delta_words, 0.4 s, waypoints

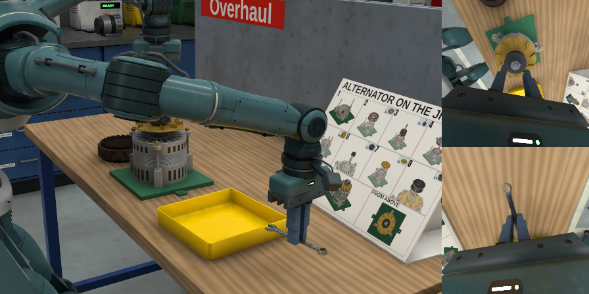R 139 470 935, -1 100 1, -75 0 -66, 9. L -150 312 1395, 0 100 0, 100 0 3, 34. Base. Camera 547, 0 31 95, 100 -1 0

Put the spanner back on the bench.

R right 30 down 54 near 33 ccw 5 close 9 L right 0
